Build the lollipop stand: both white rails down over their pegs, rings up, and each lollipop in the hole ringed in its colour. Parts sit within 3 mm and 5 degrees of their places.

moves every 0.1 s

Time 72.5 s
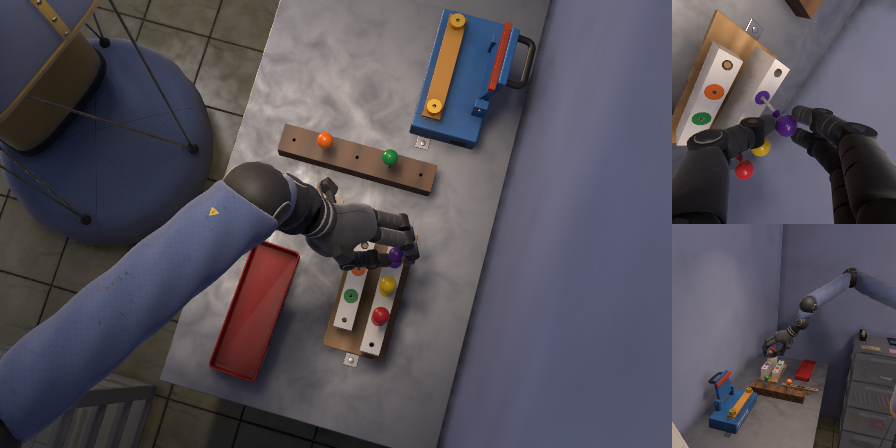C580 R523825298562577485577444531017t500479676i515518678m485520678e403718234

R501509502
R501506503499500502500
hold
hold
Rm500492497
hold
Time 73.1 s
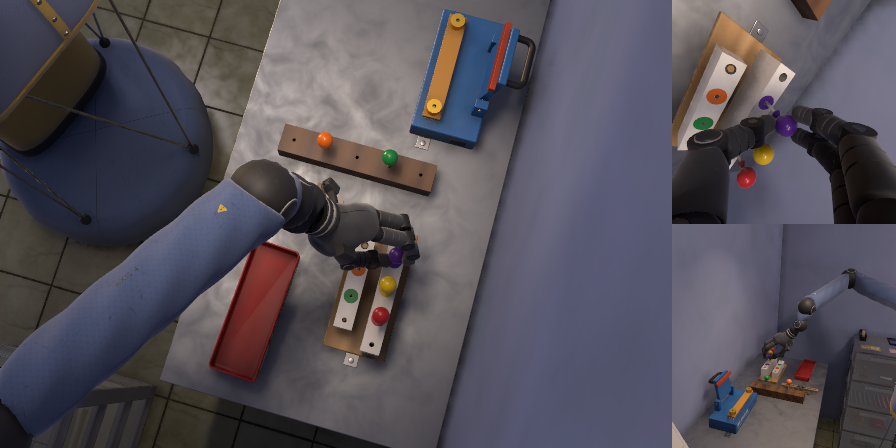C580 R523827298560578484578446531017t500479676i515518678m485520678e405720235

Rt500506498i500496499m500494498
Rt500502500i500499500m500498500e500500500
R500499501500499500500t500499500i500501500m500501500
Rt500498500i500502500m500502500
Rt500497500i500503500m500503500
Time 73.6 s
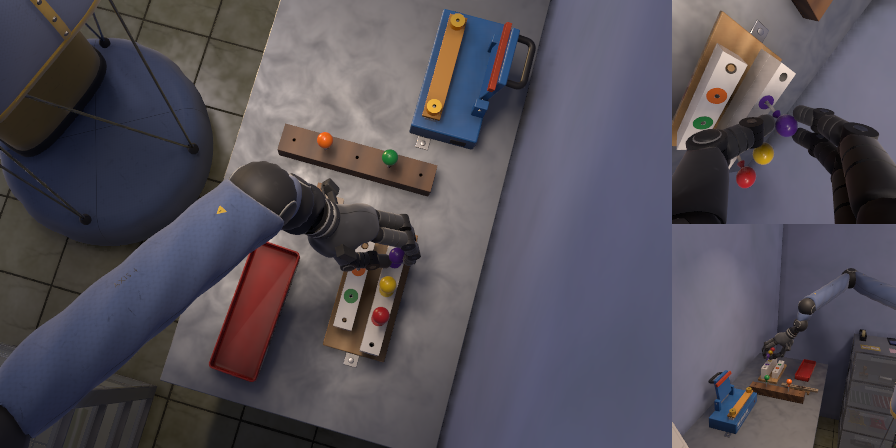C580 R523827298560578484578446532021t500477677i515520678m485522679e405719235

Rt500496500i500504500m500504500
R500499502t500495500i500506500m500505500
hold
R498496502t500495500i500506500m500505500
R494491503499501500500t500495500i500505500m500504499
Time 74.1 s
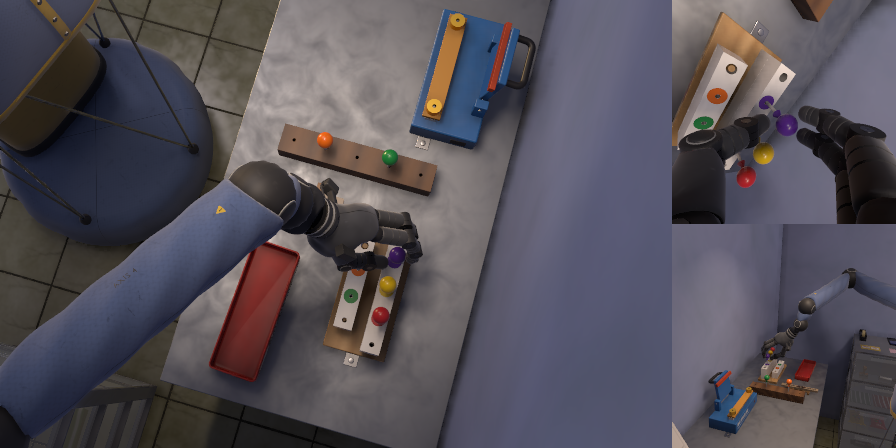C580 R523827298560578484578446532034t500471677i515527678m485528679e405719235

R489485505
R484478508e492485499
R480476512500500500500m500501500e491482500
R480478521500499500500e496484503
R482485531500497500500e503487507
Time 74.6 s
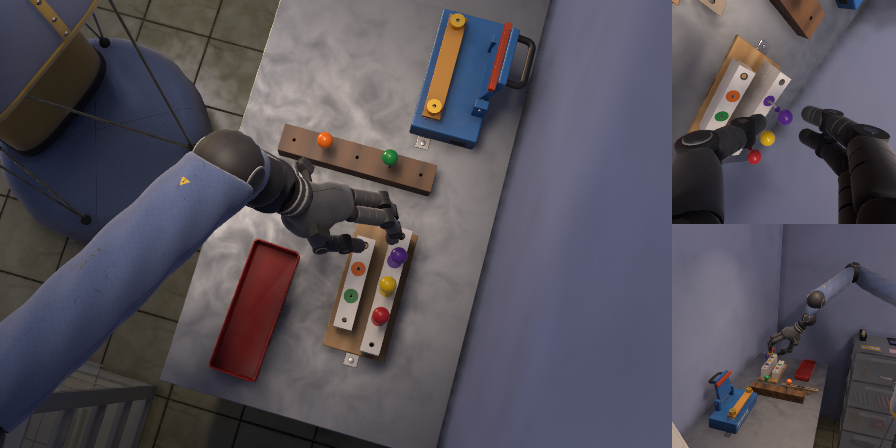C580 R513816305561578485577446533040t500468677i515530678m485530678e402710236

R486492541500496500500
R488499549500496500500
R490504552500496500500
R493507550500496499500e528500524
R496509546500496499500
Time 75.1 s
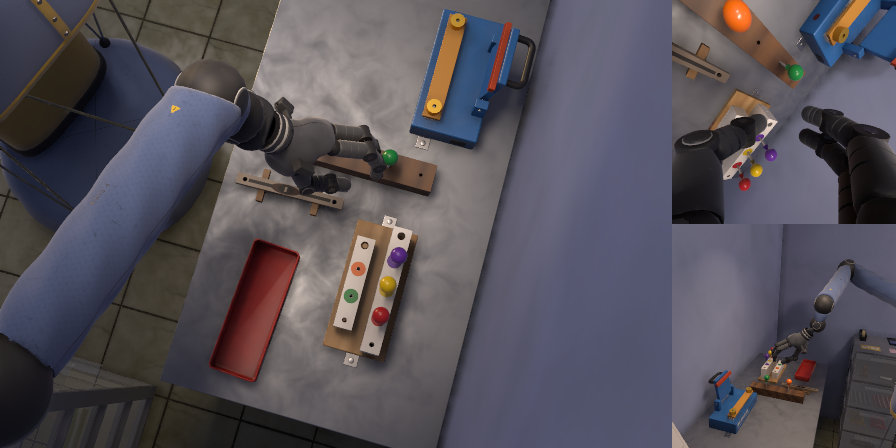C580 R508817331563577489574445539040t500468677i515530678m485530678e414707247

R498510539500496500500
R502512528500497500500
R506512518
R508511508e507510502
R507508502
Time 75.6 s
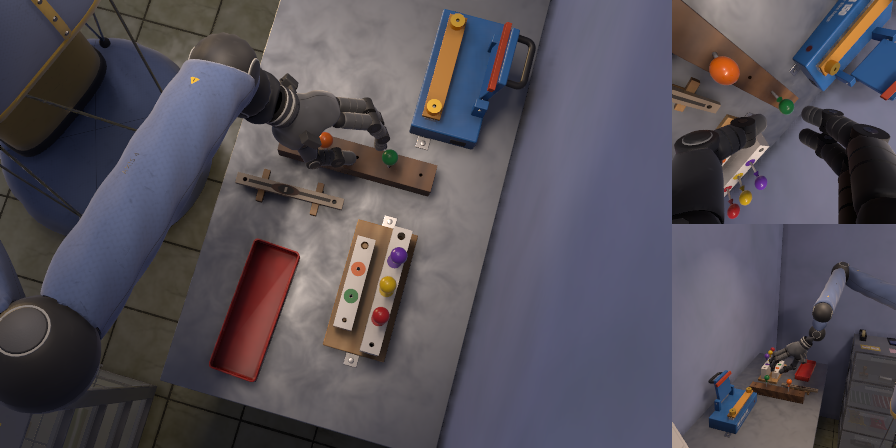C580 R510824342563577491572445541040t500468677i515530678m485530678e425711256

hold
R500500502
hold
hold
R504504501t500501500i500499500m500499500
R509510500
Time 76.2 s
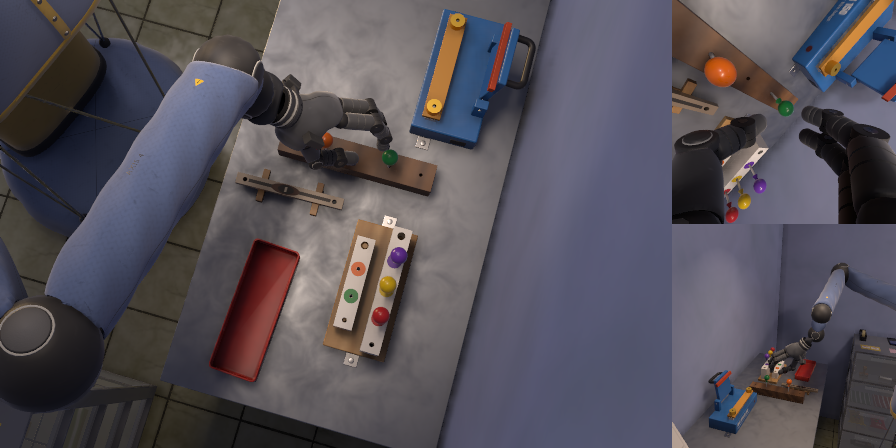C580 R511825342564577492572445541040t500468677i515530678m485530678e425712256

R514515500
R516518499t500504500i500496500m500497500
R515518500t500503500i500498500m500499500
R513514500t500506498i500496499m500496499e503515498
R509511500t500505500i500495500m500496500e501511497
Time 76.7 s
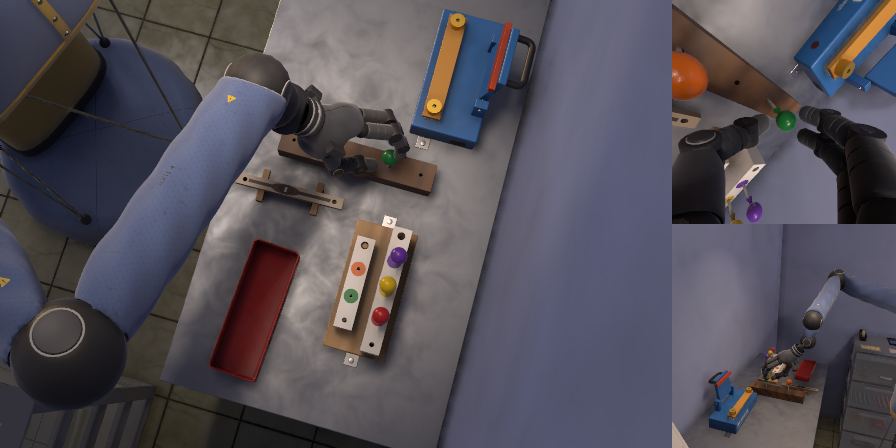C580 R519835341563577492573445541033t500472676i515527678m485528678e429721257

R507508500e500511496
R504504500t500503501m500497501e499508496
Rt500504500i500496500m500496500e499503498
Rt500505500i500495500m500496500
Rt500505500m500495500
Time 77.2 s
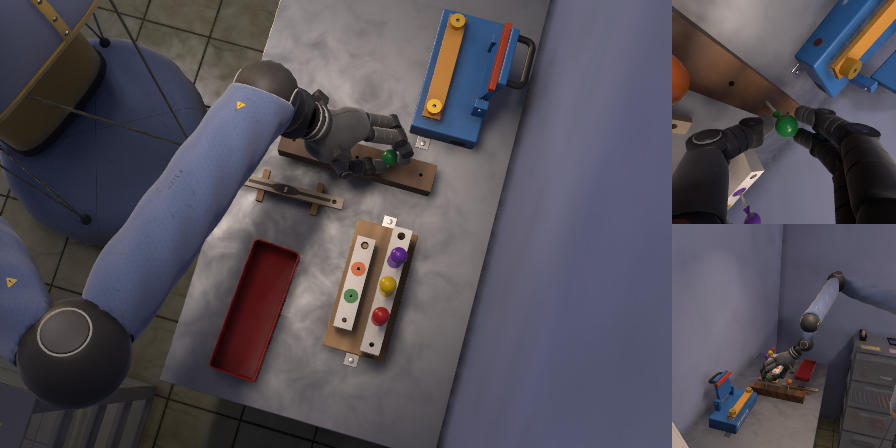C580 R521838341564577492572445541021t500478676i515521678m485522678e429723257

Rt500499500i500501500m500496500
Rt500499500i500501500m500495500
R499498502t500504499i500496499m500498500
R499495502t500510497i500493498m500497498
R500491501t500509497
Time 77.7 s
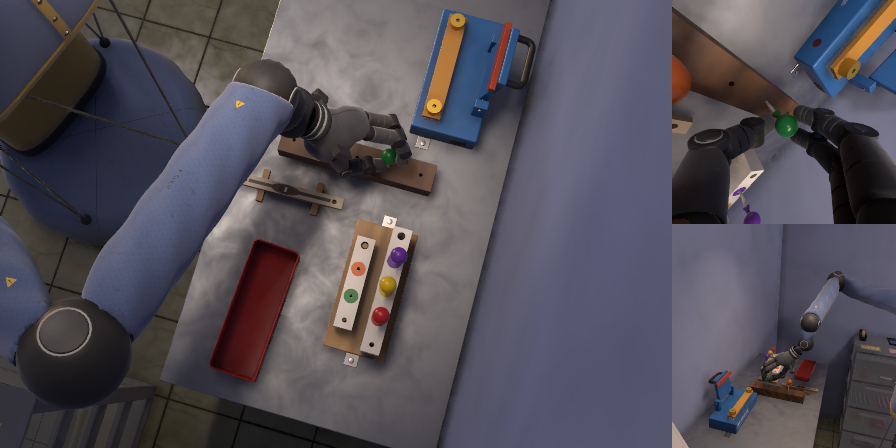C580 R521837341564577492572444541018t500480677i515520678m485519678e429723257

R500487501t500509497m500496498
R500483501i500493498m500495498
R500482501e495488498
R500482502e495489498
R500485502i500492497e496493498
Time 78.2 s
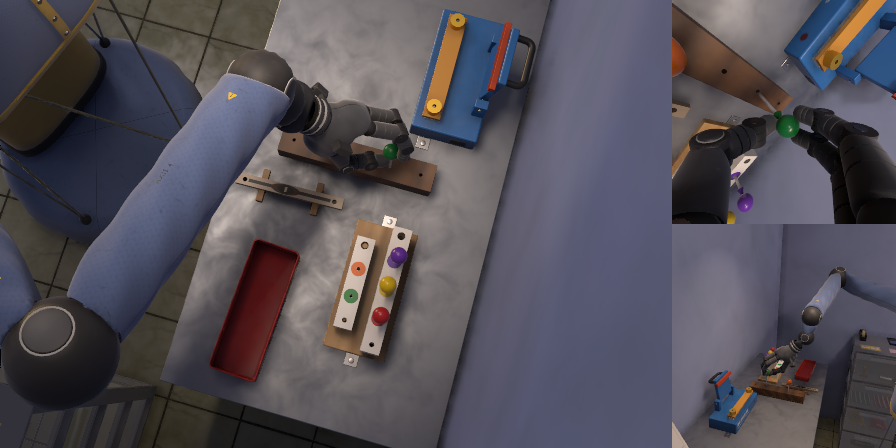C580 R521828341564577492572444541016t500481676i515520678m485519677e427717256

R500490502e497495498
R500495502e498498498
R499498502e499501498
Rt500508497m500495499e499502498
hold
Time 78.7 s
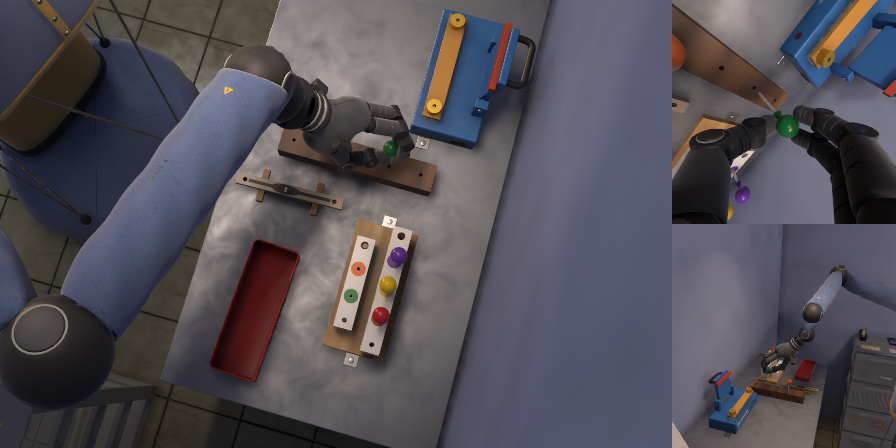C580 R521826341564577492572444541016t500481676i515520678m485519677e427715257

R500498501t500509497m500494499
R500491500i500492498m500494498
R499485498
R497478492i500491497
R495475484500501500500t500510496m500494498e481486485
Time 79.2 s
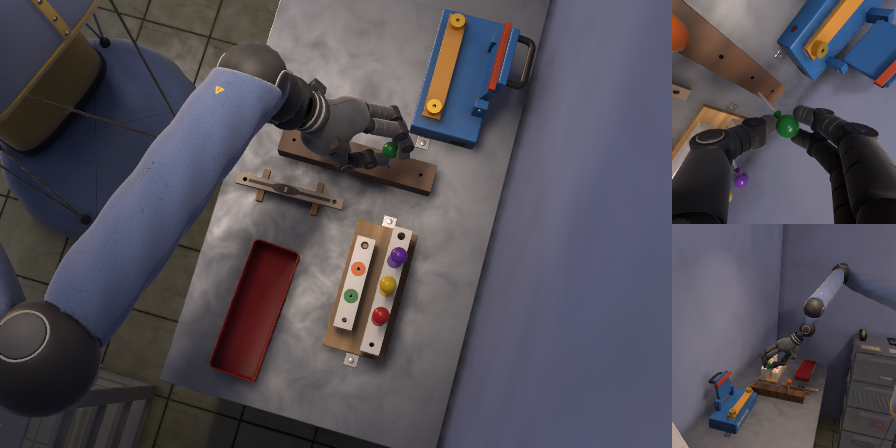C580 R521820339564577492572445541016t500481676i515520678m485519678e424712255

R491477471501502500500e473487478
R488482461501503501500e466492471
R487486455501503501500e462498467
R486490453501503501500e461502467
R486493451501504501500e460506467
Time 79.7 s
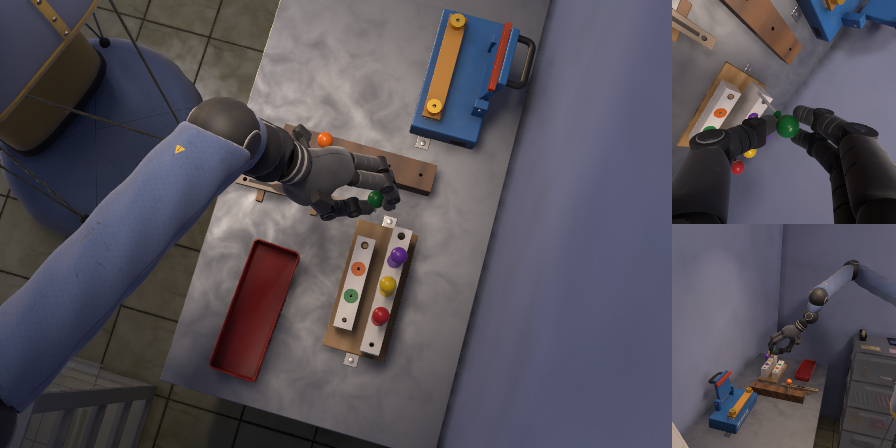C580 R514811314562578490575444536016t500481676i515520678m485519678e406707240

R486497452500504501500e460507469
R486500452500503501500m500493498e461509472
R486502453501503501500e460510473
R488508459501503501500i500490497
R490514467500503501500
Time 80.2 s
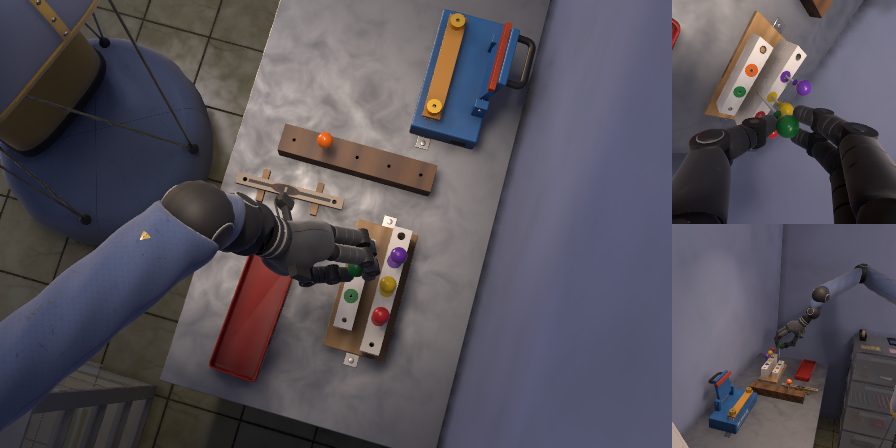C580 R507814288560579487578445530016t500481676i515520678m485519678e385711225

R494520479
R496523489
R498519496e498515495
R499513500e499509497
R500506502
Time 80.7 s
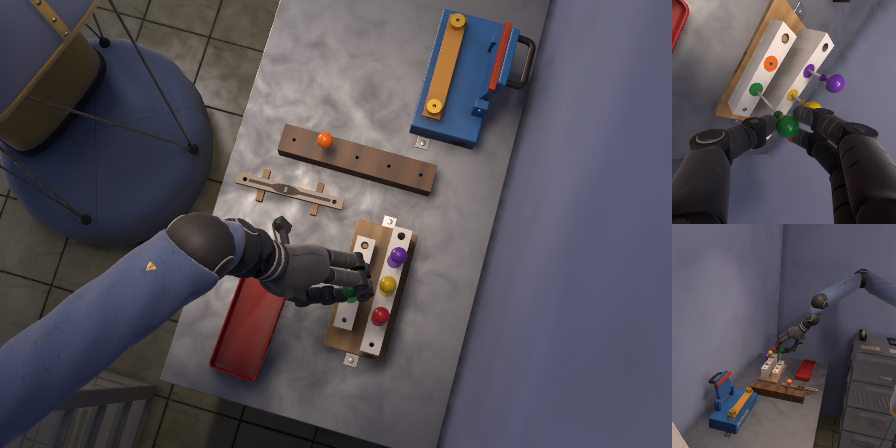C580 R505824283560579486579446530016t500481676i515520678m485519678e382719221

hold
hold
hold
R499501501500500499500
R499503500501500498500
R500504500501500498500
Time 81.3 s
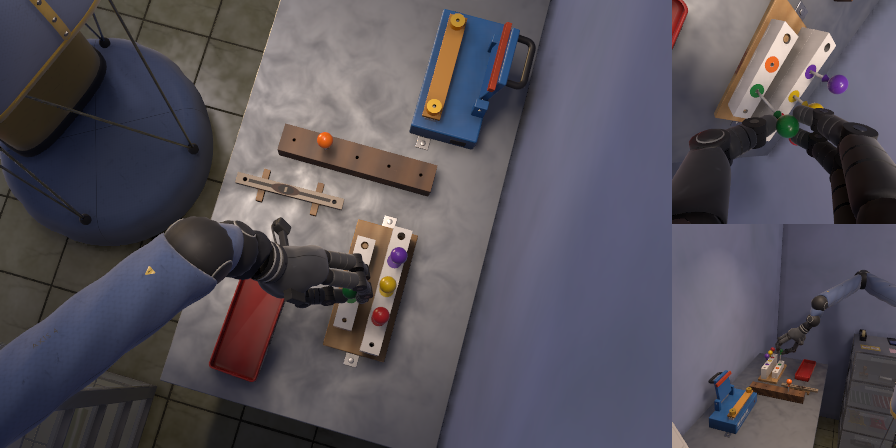C580 R505825283561578487578444529016t500481676i515520678m485519678e381721220

R500503501
R500504502
R500505502
R500507501
R499509501
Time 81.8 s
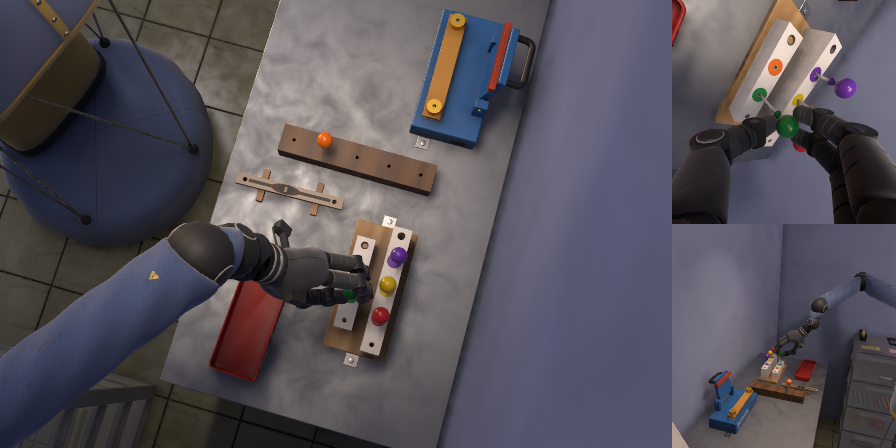C580 R505829283562578487577444529016t500481676i515520678m485519678e381724220

R499511502
R500511502e501507499
R500509501
R500506501
hold
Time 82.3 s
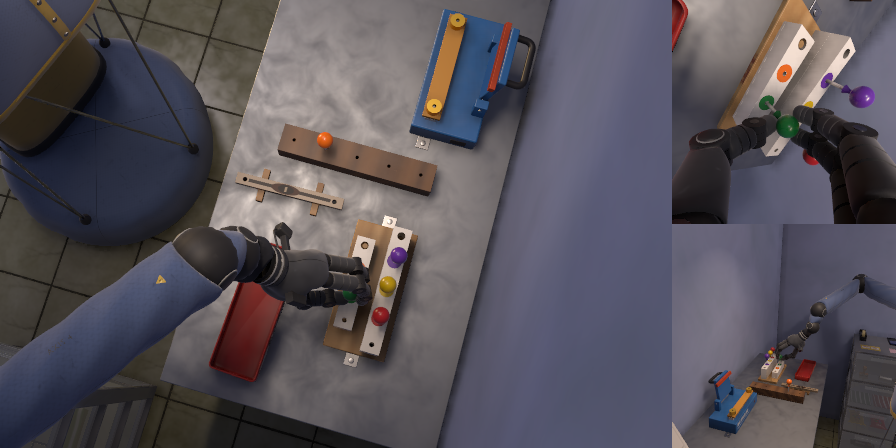C580 R505835283562578487577444529016t500481676i515520678m485519678e382727220

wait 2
Rt500505498i500495498m500496498
R500499501500499500500t500501500i500499500m500499500
Rt500499500i500502500m500502500
R499499501t500497500i500503500m500503500
Rt500496500i500504500m500504500
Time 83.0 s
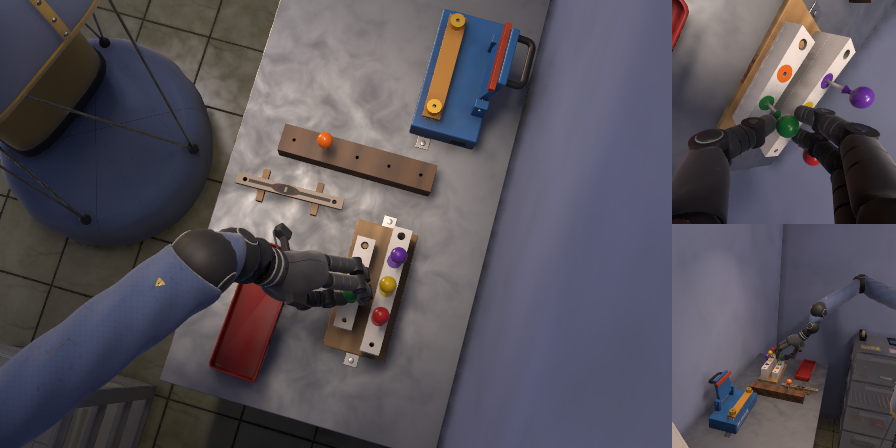C580 R505835283562578488577443530020t500479676i515522678m485521678e381728219

Rt500493500i500506500m500506500
Ri500504500
R498496502t500493500i500505500m500506500
R494491503500501500500t500494500i500504500m500505500
R488484505
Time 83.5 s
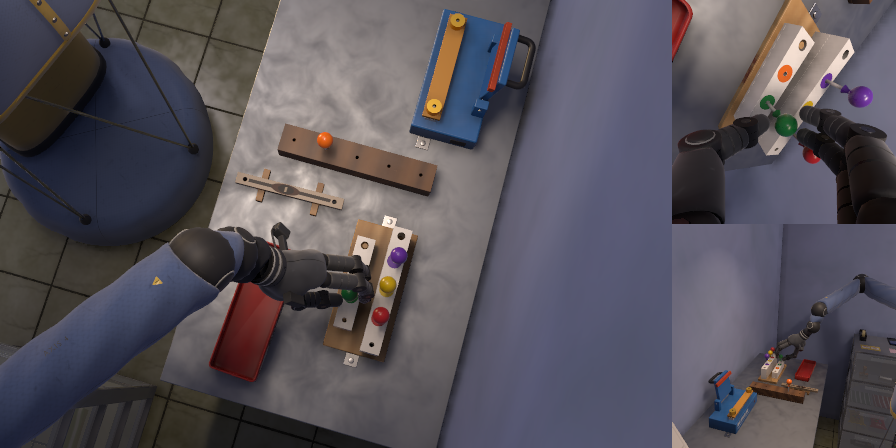C580 R504833283562578487577443529036t500470677i515528678m485528678e381727219

R483478507
R480476513m500501500e491483500
R479478524499499501500e500482504
R481481534499497501500e508482508
R483486544499496501500e518483513
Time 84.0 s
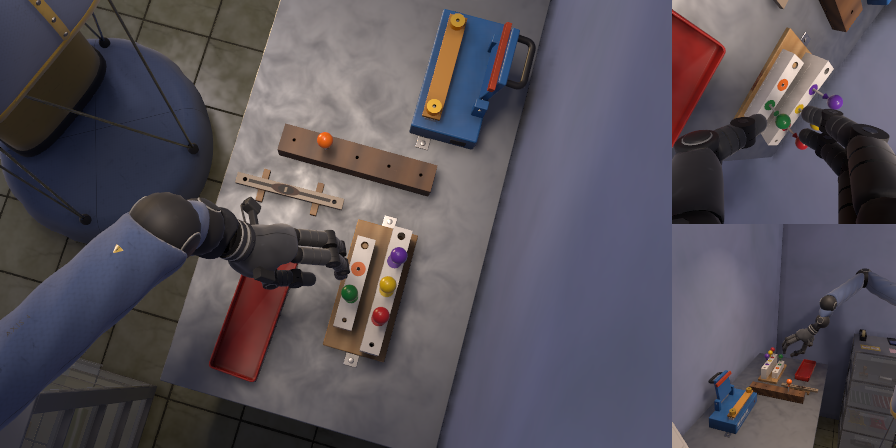C580 R493822293562578488577444531040t500468677i515530678m485530678e379717221

R484491549499496500500e525484517
R486494552499496500500
R487496552499496501500
R488498552499496501500
R489498552499496501500e540485533
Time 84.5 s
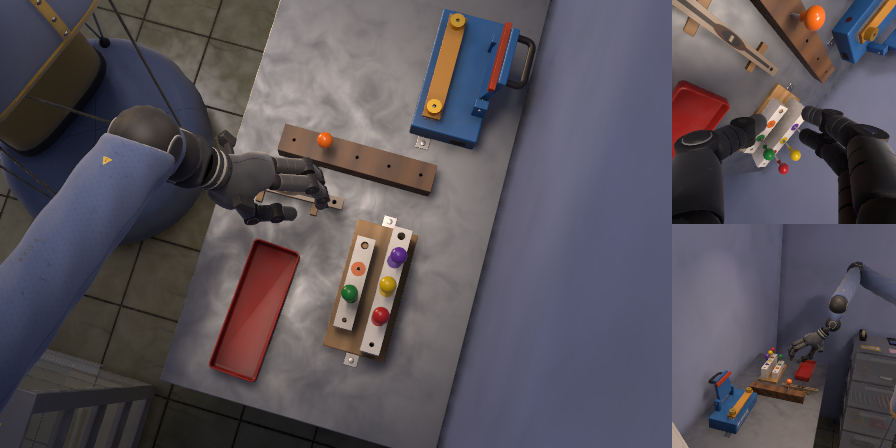C580 R486820317563578491574444537040t500468677i515530678m485530678e398708234

R490499552499496501500e542484539
R491501550499496500500e540489539
R493503545499497500500
R497504536499497500500
R500507527
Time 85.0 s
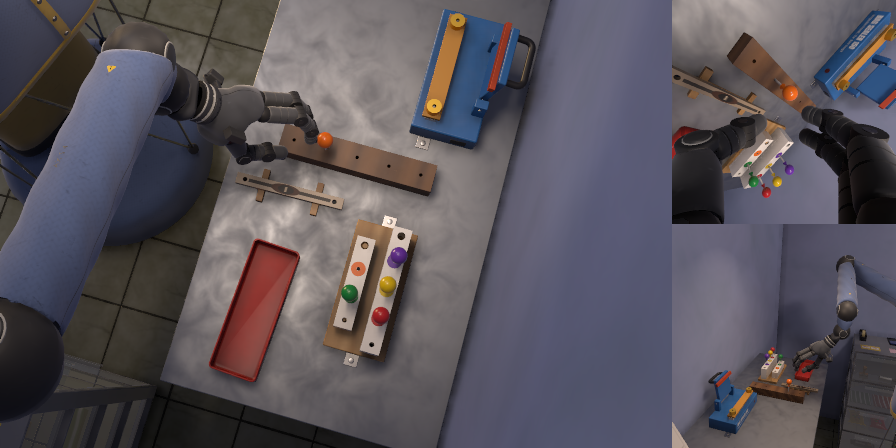C580 R482821345563577494572445543040t500468677i515530678m485530678e420701256

R503509517500499501500
R506509508
R506507503
R503503501
hold
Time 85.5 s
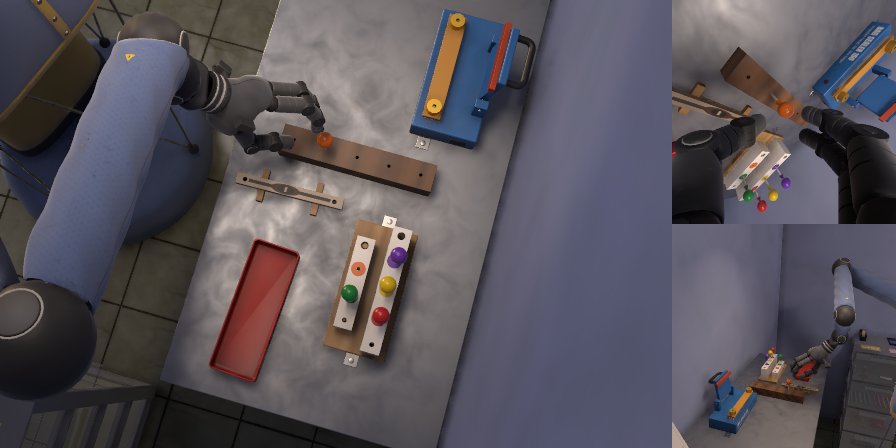C580 R484825349562578495572446544040t500468677i515530678m485530678e425705259

hold
R503504501i500499500
R507509500t500504500i500496500m500496500
R512513500t500502499i500497499m500498499
R514516500t500506498i500495498m500495499e503518495
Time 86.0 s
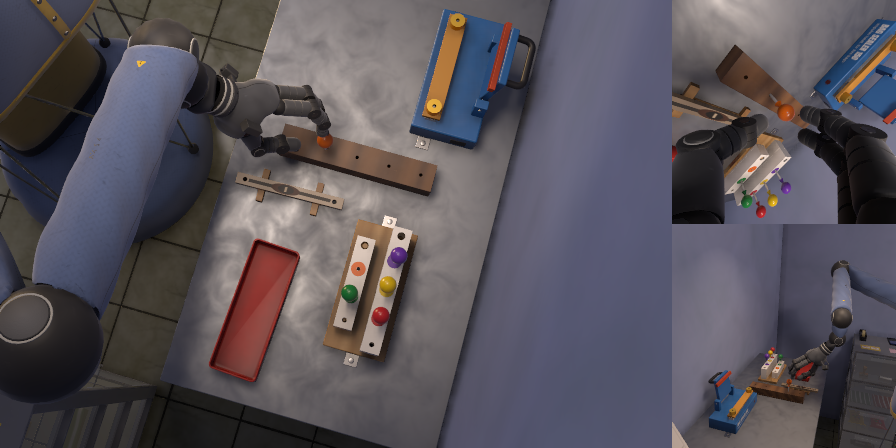C580 R487829349562578495572446544035t500470676i515528678m485528678e426710258

R513516501t500501500i500499500m500499500
R511513501t500504500i500497500m500497500
R508510500t500500501i500499501m500499501
R506507500t500503501i500496501m500496501
R503503501t500503501i500496501m500496501
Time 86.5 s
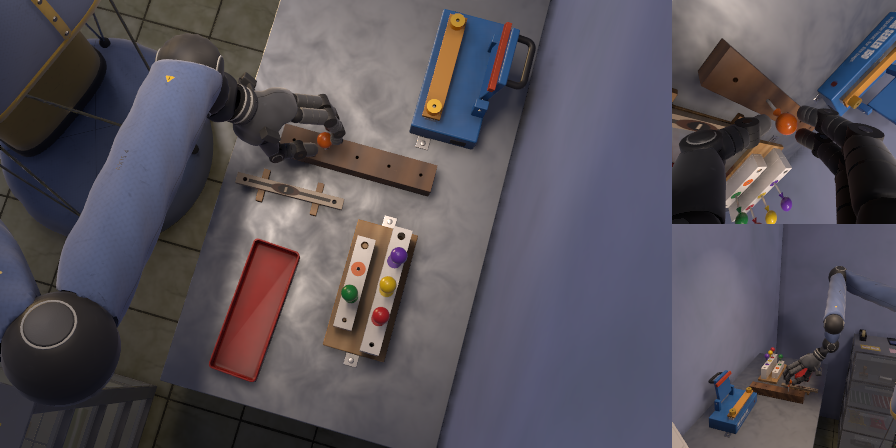C580 R493836348562578495572446544029t500473676i515524678m485525678e428717257

Rt500504500i500495500m500495500
Rt500505500i500494500m500494500
Rt500505500i500494500m500494500
Rt500501500i500494500m500494500
Rt500503498i500497498m500497498
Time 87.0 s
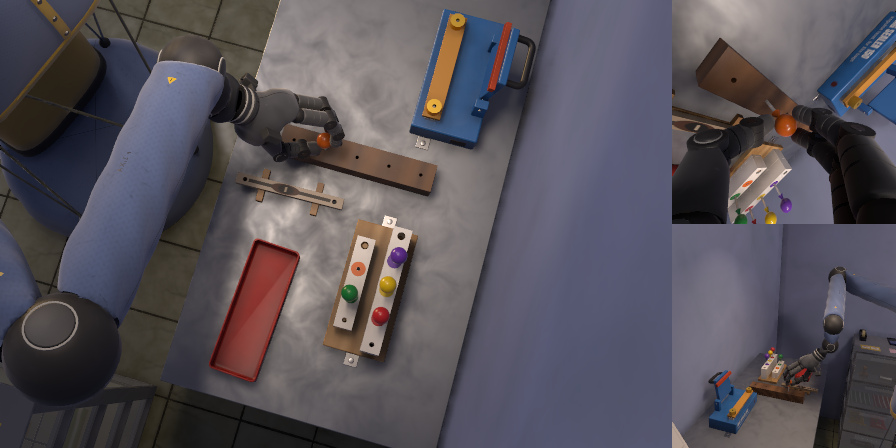C580 R493837348562578495572446544019t500477677i515519679m485520679e428717257

Rt500508497i500494497m500494497
R500496502t500513495i500492496m500492496
R500491502
R499486501t500512496
R499484501m500492497
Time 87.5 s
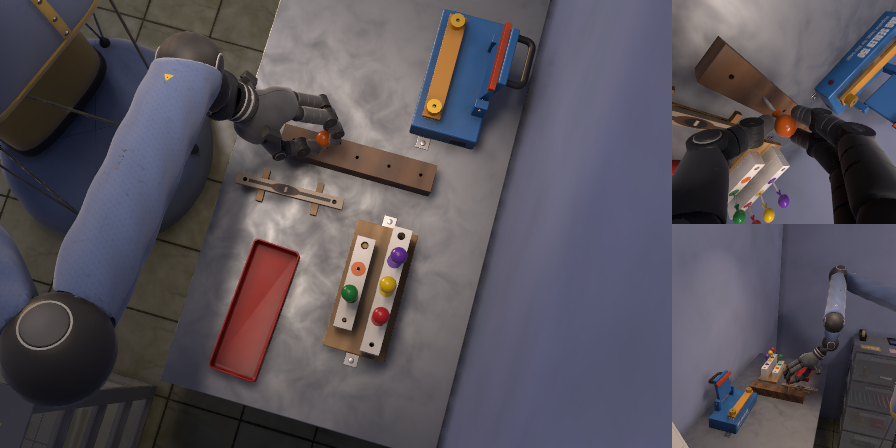C580 R493833348562578495572446544017t500478676i515517678m485519678e427715257

R500482501
R500482502e494486499
R500486502
R500490502
R500494501
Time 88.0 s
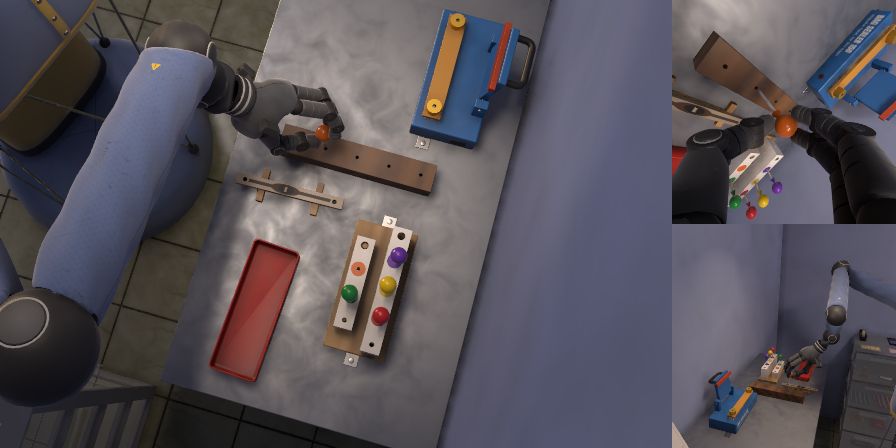C580 R493826348562578495572446544017t500479676i515518678m485519678e425708257

hold
hold
hold
R500492501
R500485500
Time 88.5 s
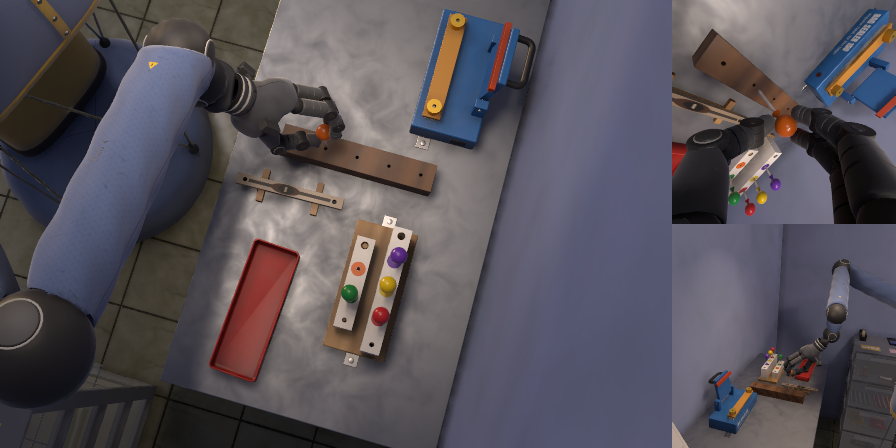C580 R493823348562578495572446544017t500479676i515518678m485519678e424707257

R501479494
R504476486499502500500e482486488
R508476474499503500500e476489482
R510480465500503500500e470495475
R512485457500504500500
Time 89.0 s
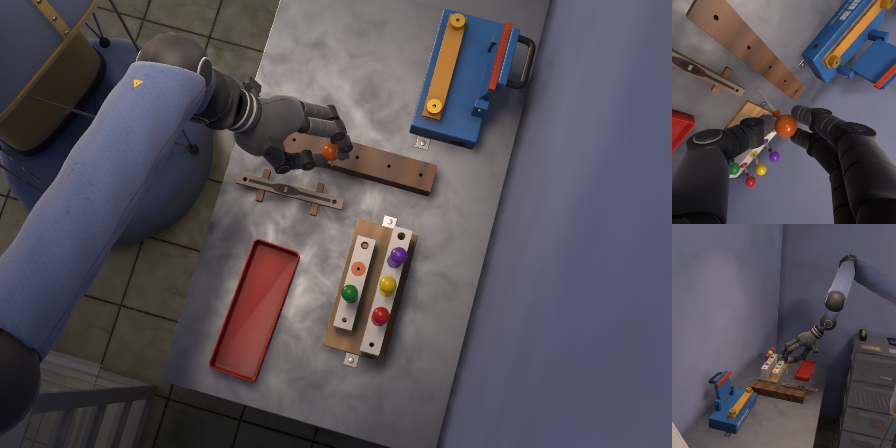C580 R497812334562578492573446541017t500479676i515518678m485519678e413700250

R513490455499504500500
R514494454499504501500
R514496454499504500500e472509475
R513499454499504500500e474508478
R512502456499504500500
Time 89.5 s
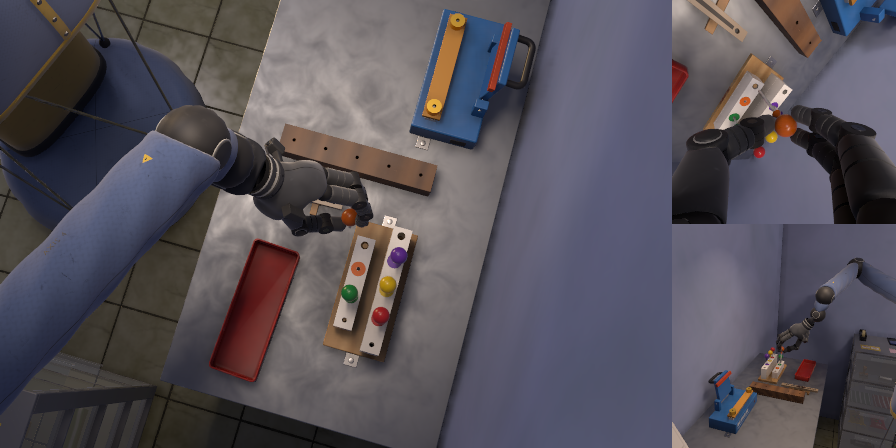C580 R505810308560579486577447536017t500479676i515518678m485519678e398704236

R510508462499504500500
R508515471500503500500
R506520482500502500500
R503522491e500517494
R500519498
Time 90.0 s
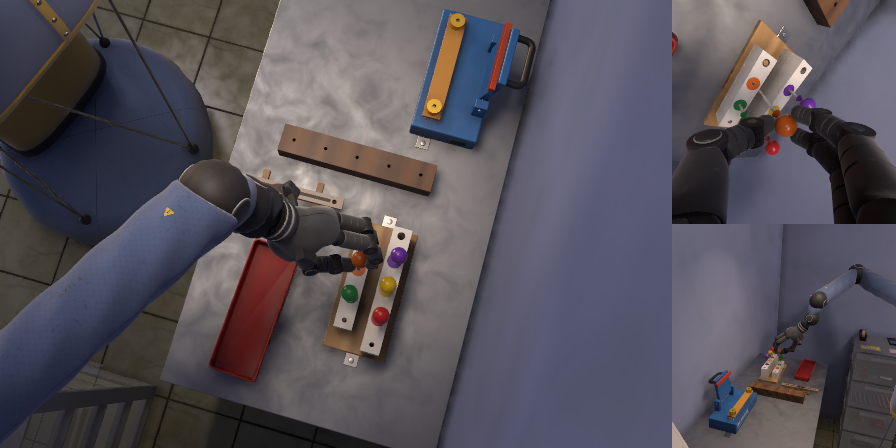C580 R508821295559579484579448533017t500479676i515518678m485519678e394712230

R499512501
R499506502
hold
hold
hold
R500501501
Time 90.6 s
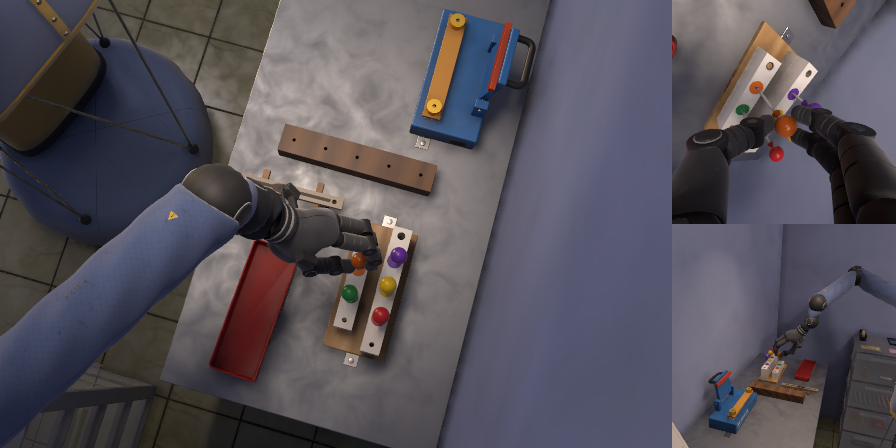C580 R508823295560579484578448533017t500479676i515518678m485519678e395715229

R500503500
R500504500
R499503501
R499503502
R500505502
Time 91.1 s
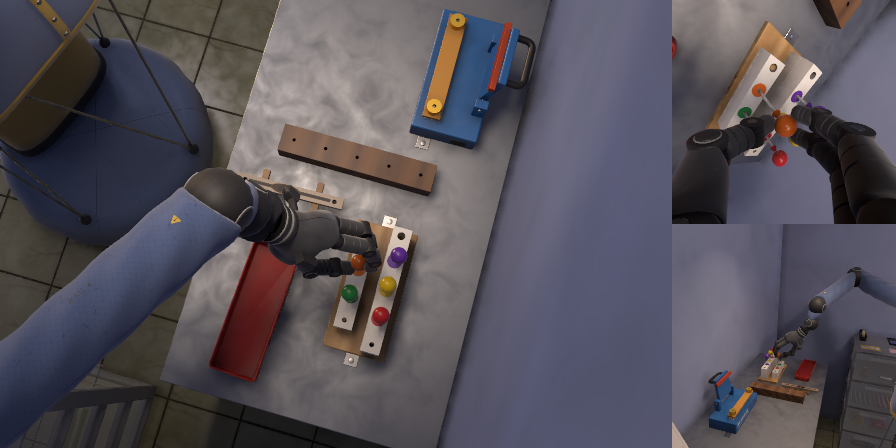C580 R508826295560579484578448533017t500479676i515518678m485519678e395717229

R500508501
R500510501
R500511502e501509498
R499510502e500508498
R499508501e499508497
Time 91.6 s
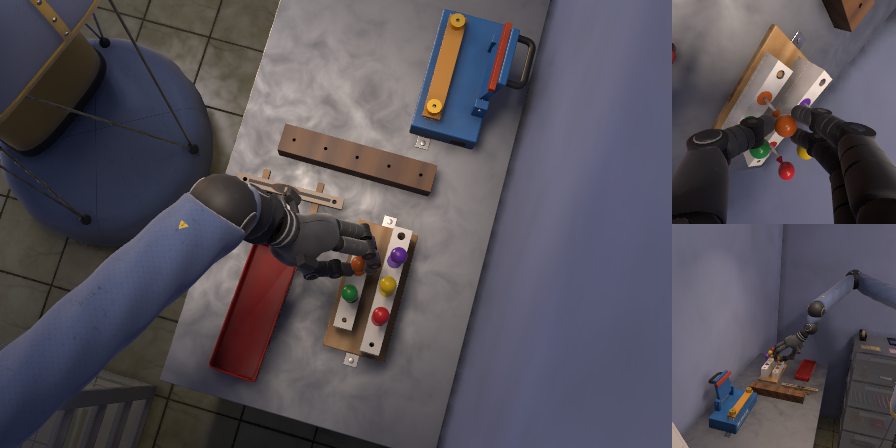C580 R508832295559579484578448533017t500479676i515518678m485519678e396721229

R500506501e499508497
R500503501e499505498
hold
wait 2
Rt500506498i500496499m500495499
R500499502500499500500t500499500i500499500m500499500
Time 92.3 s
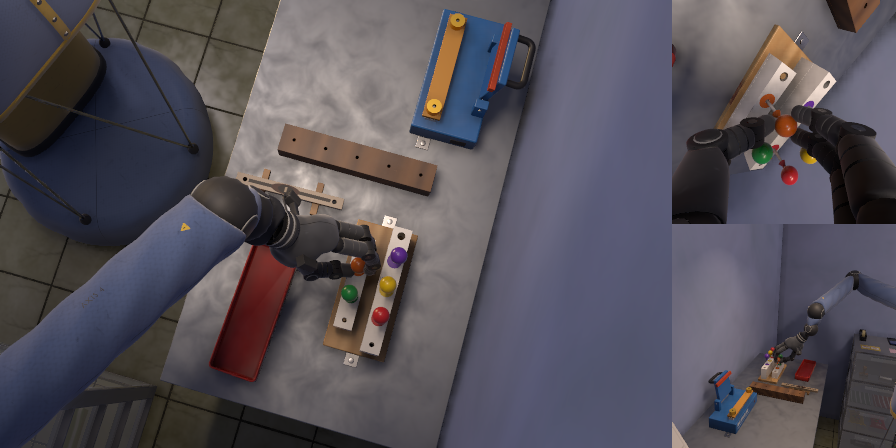C580 R508834295560579484578448533017t500479676i515518678m485519678e396722229

Rt500498500i500501500m500502500
Rt500497500i500503500m500503500
Rt500497500i500504500m500504500
Rt500495500i500508500m500506500
Rt500497500i500506500
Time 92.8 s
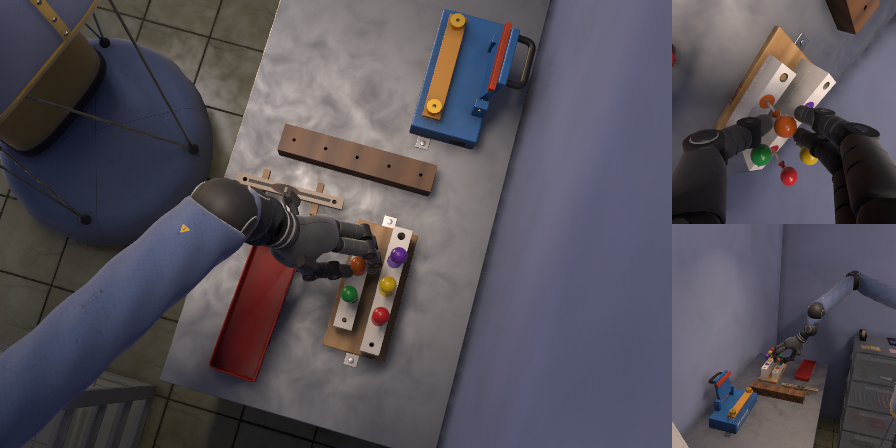C580 R508834295560579484578447534026t500474676i515522678m485524678e396722228

R498496501t500498500m500503500
R495492502
R490486504500501500500
R485480506
R481474507e488481498
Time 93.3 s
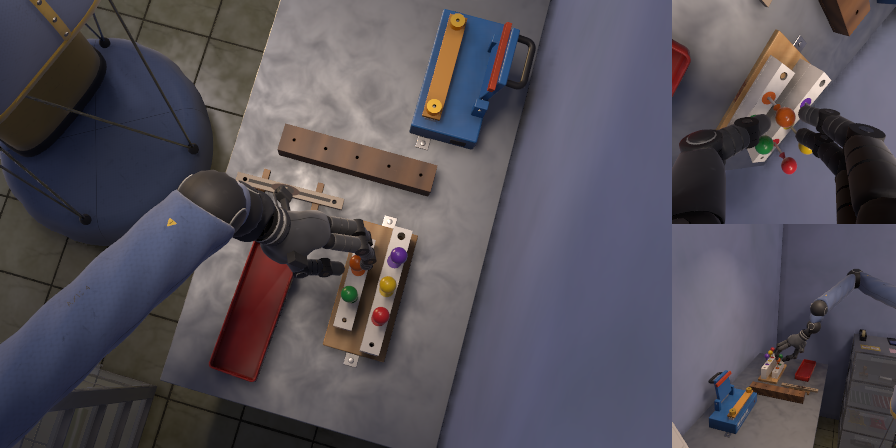C580 R504829296560579484578447533032t500473676i515526678m485526678e394719228

R477469508e485476499
R474465509t500493500i500506500m500506500e483474499
R473465509t500491500i500509500m500509500e481476498
R475467508e482476499
R479473507e484480500
